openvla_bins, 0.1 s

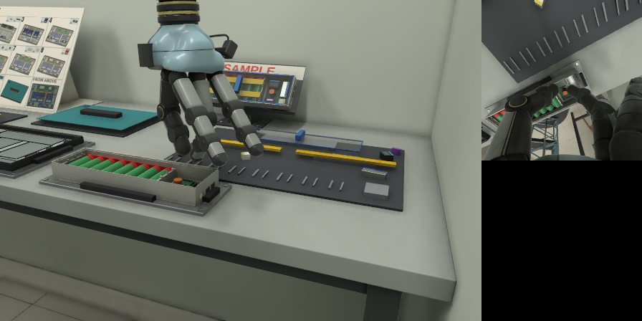R -80 -26 639, 4 96 28, 63 20 -75, 14, tips 0 -17 176, 30 123 159, 0 20 180, -30 121 160. Base. Camera 269, 2 -94 -34

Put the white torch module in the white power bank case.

131 126 132 128 93 116 16 128 128 128 128 128 128 128 128 128 128 128 128 128 128 128
